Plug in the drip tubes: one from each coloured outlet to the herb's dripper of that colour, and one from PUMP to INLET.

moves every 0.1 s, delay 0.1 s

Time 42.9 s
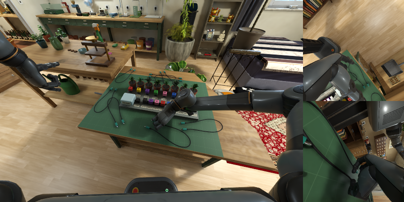C548 R509634326450584521442485420007t517530608i525563609m506544574r487540566e606555293 L394572348520558579505418558071t517513622i529395623m506457575r487460567e377530239 E499547

hold
hold
hold
hold
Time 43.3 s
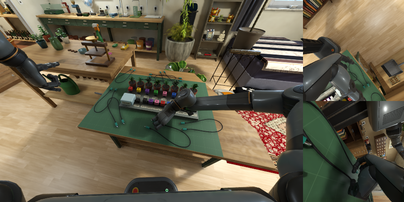C548 R509634327450584521442485420007t517530608i525563609m506544574r487540566e605555293 L394572348520557579505418558071t517513622i529395623m506457575r487460567e377530239 E499547

hold
R500499500
R500493500
R501485500
R501477500
R500471500
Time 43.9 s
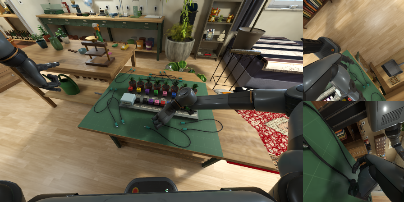C548 R509630327450584521442485420007t517530608i525563609m506544574r487540566e607551292 L394572348520558579505418558071t517513622i529395623m506457575r487460567e377530239 E499547

R500469499e503481495
R500471500
R500481500
hold
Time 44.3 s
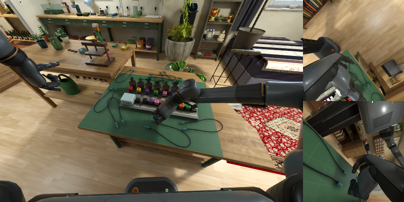C548 R509617327450584521442485420007t517530608i525563609m506544574r487540566e608545290 L394572348520557579505418558071t517513622i529395623m506457575r487460567e377530239 E499547

hold
hold
R495510507501507501500
R491520513501513502500
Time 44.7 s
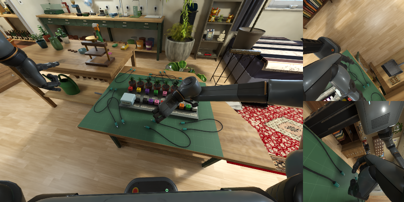C548 R509617327450584521441485421007t517530608i525563609m506544574r487540566e608546290 L394572348520557579505418558071t517513622i529395623m506457575r487460567e377530239 E499547

R493527509501510502500
R498529503
R500526501
R500520501500501500500
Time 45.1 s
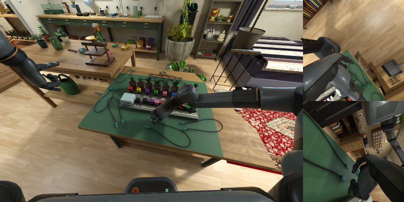C548 R506629330451583528433484428007t517530608i525563609m506544574r487540566e607553291 L394572348520558579505418558071t517513622i529395623m506457575r487460567e377530239 E499547

R499514500
R500510500
R500505500
hold
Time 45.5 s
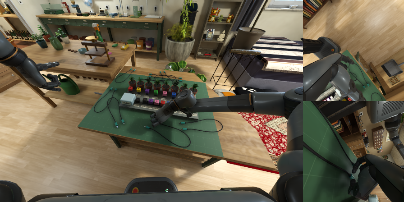C548 R506635331451583528432484428007t517530608i525563609m506544574r487540566e606556292 L394572348520557579505418558071t517513622i529395623m506457575r487460567e377530239 E499547

hold
R500501499
R500503499
hold
hold
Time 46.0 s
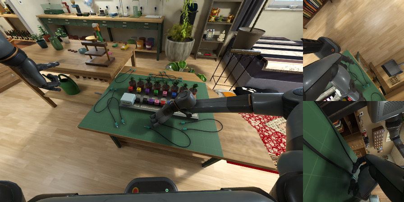C548 R506636330451583528432484428007t517530608i525563609m506544574r487540566e606556292 L394572348520557579505418558071t517513622i529395623m506457575r487460567e377530239 E499547

hold
R500501500
R500503500
hold
hold
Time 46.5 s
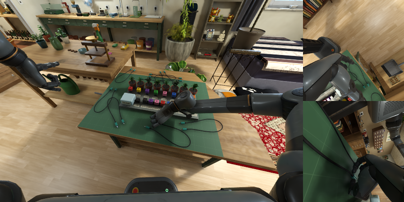C548 R506636330451583528432484428007t517530608i525563609m506544574r487540566e606557292 L394572348520557579505418558071t517513622i529395623m506457575r487460567e377530239 E499547

R496501501
R492501501
R493501501i500500499
Rt501499500
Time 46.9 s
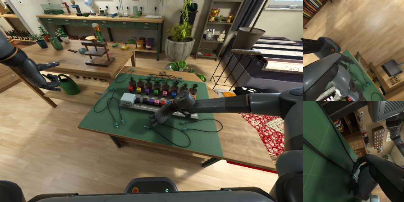C548 R504636331451583528432484428007t517530608i525563609m506544574r487540566e605557293 L394572348520557579505418558071t517513622i529395623m506457575r487460567e377530239 E499547

hold
hold
Rt500504500i499496500
hold
Ri499496501
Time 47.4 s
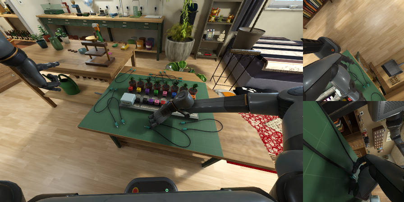C548 R504636331451583528432484428003t517532607i525560608m506544574r487540566e605557293 L394572348520557579505418558071t517513622i529395623m506457575r487460567e377530239 E499547

Rt500503501i499496501
Rt500502500i499496500
Rt501500499i500498499
Rt502507496i500493496m500500498r500500498
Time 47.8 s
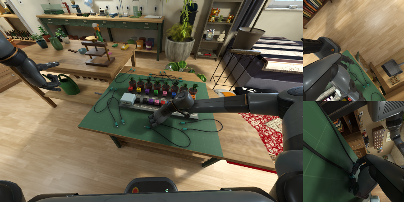C548 R504636331451583528432484428001t517534608i525558609m506544574r487540566e605557294 L394572348520557579505418558071t517513622i529395623m506457575r487460567e377530240 E499547

Rt502513493i499488492m500500497r500500497
Rt502514492i499486491m500500497
Rt503515493i499485491m500500497r500500497
Rm500500497r500500497
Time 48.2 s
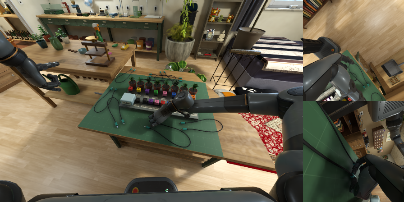C548 R504636331451583528432484428000t516535606i525557608m506544571r487540563e605557294 L394572348520557579505418558071t517513622i529395623m506457575r487460567e377530239 E499547

Rm500500497
Rm500500497r500500497
R500494501
R500481500i499484490m500500497r500501497
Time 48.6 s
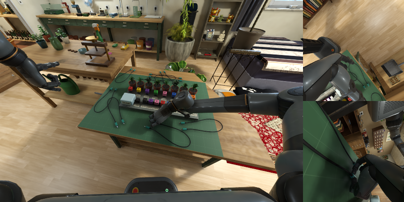C548 R504635331451583528432484428000t516535607i525557609m506544567r487540559e605557293 L394572348520557579505418558071t517513622i529395623m506457575r487460567e377530239 E499547

R500475500503497499500t504513494i499486491m500500497
R501481500507491498500t503508497i499490494m500500497r500501498
R501488500510487496500t503505498i500492495m500501498r500501499
R501491501511486495500r500501499
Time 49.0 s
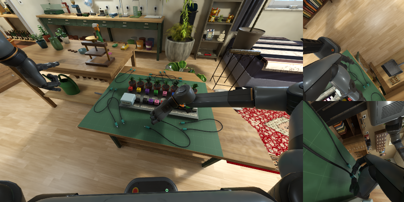C548 R504627331451581530440494420000t517535607i525557609m506544564r487542557e605550294 L394572348520557579505418558071t517513622i529395623m506457575r487460567e377530239 E499547

R502491502510486494500r500501499e492482506
R503491502510486494500e491482506
R504491502511486493500t501507497
R504492502511487493500t501506497
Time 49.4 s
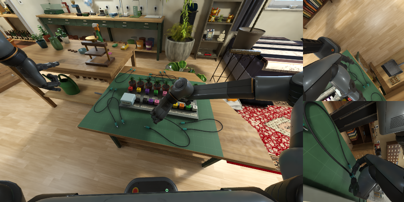C548 R505623332452581533459512410000t517535607i525557609m506545563r486543556e601543296 L394572348520557579505418558071t517513622i529395623m506457575r487460567e377530239 E499547

R504492503510487493500
R504492504510486492500t502506498
R505492504510487491500
R506492505510488491500
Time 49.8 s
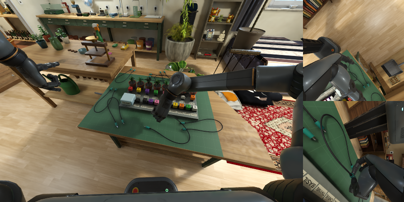C548 R507619334454581536480530407000t517534607i525557609m506545563r486543556e598537297 L394572348520558579505419558071t517513622i529395623m506457575r487460567e377530239 E499547

R506493506510488491500
R506493506510487491500
R506493507510487490500
R506494508510489489500
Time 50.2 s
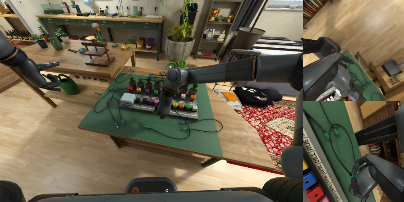C548 R510616337458581540503545411000t517534607i525557609m506545563r486543556e594531298 L394572348520558579505418558071t517513622i529395623m506457575r487460567e377530239 E499547

R506494508510489489500
R507494508510489489500
R508494509510489489500
R507494510510489489500e485483501
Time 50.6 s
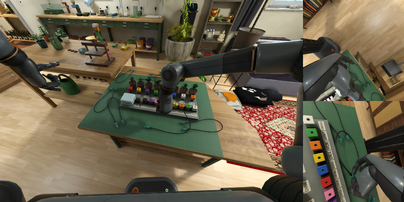C548 R513613341464581546526556421000t517534607i525557609m506545563r486543556e589525299 L394572348520557579505418558071t517513622i529395623m506457575r487460567e377530239 E499547

R507495511510490488500e484484501
R506495511510490488500
R507495512510490487500
R507495512510490487500
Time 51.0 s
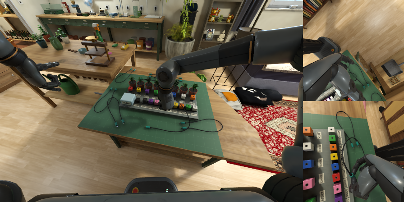C548 R517611346471580553548560436000t517534607i525557609m506545563r486543556e583519299 L394572348520557579505418558071t517513622i529395623m506457575r487460567e377530239 E499547

R507496513510491487500
R506496513510491487500
R506496514510491487500
R506498514509491487500t501506498
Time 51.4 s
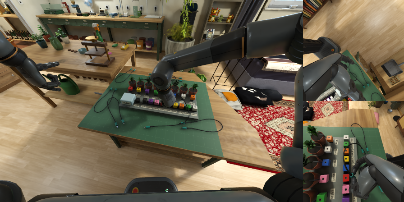C548 R520609352478576561568557453000t517534607i525557609m506545563r486543556e576514300 L394572348520557579505418558071t517513622i529395623m506457575r487460567e377530239 E499547

R506500514509491487500
R505500515510491487500
R505501515510491487500
R504502515509491487500e476496503
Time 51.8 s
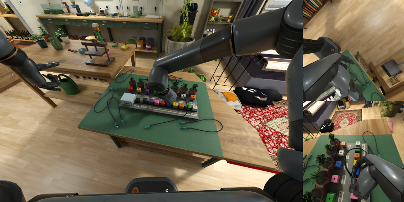C548 R522609359484571569583547471000t517534607i525557609m506545563r486543556e568512301 L394572348520558579505418558071t517513622i529395623m506457575r487460567e377530239 E499547

R505502516509492486500
R504502517510492486500t501508497i499491494
R503502517510491487500t501507498i499492495
R503502516509491487500i499492494
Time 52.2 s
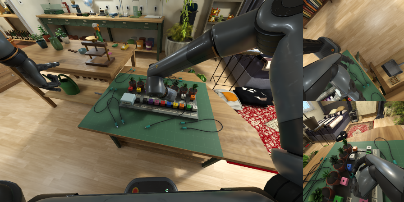C548 R524610366488564576594532489000t517535607i525557609m506545563r486543556e557512302 L394572348520558579505419558071t517513622i529395623m506457575r487460567e377530239 E499547

R502501515508492488500t502508497i499490493
R501502512507493490500t502506498i500492495
R501502508505495494500
hold
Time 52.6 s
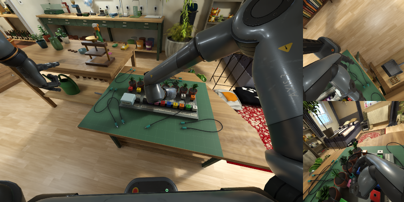C548 R524610372489558581598518501000t517534607i525557609m506545563r486543556e552514303 L394572348520558579505418558071t517513622i529395623m506457575r487460567e377530239 E499547

R501500500501500499500
hold
R500499500500500500500
hold
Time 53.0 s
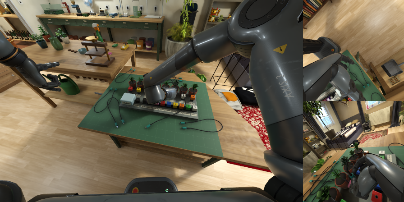C548 R525610372489557581599517502000t517534608i525557609m506545563r486543556e550514304 L394572348520557579505418558071t517513622i529395623m506457575r487460567e377530239 E499547

R499504506502501501500
R497512517505502503500
R497515520505501504500e499522511
R499511511503500502500t501507497i499492494e506517508
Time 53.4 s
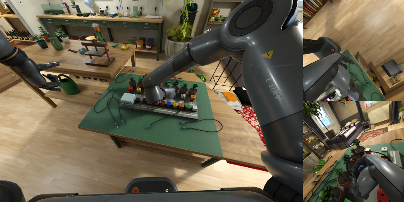C548 R524614378488552584598520501000t517534608i525557609m506545563r486543556e549520306 L394572348520557579505418558071t517513622i529395623m506457575r487460567e377530239 E499547

R501506502t501508496i499490493e505509504
R501505499t501506498i499492495
R500505499
R499507500
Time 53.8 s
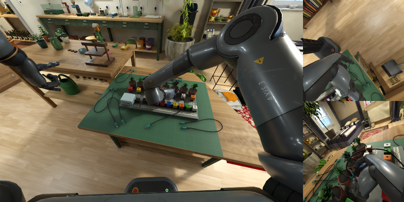C548 R524616378488551585598521501000t516534607i525557609m506545563r486543556e550523308 L394572348520557579505418558071t517513622i529395623m506457575r487460567e377530240 E499547

R500507500t502506498
R500506500
R500504499t502507497
Rt501509496i499490493
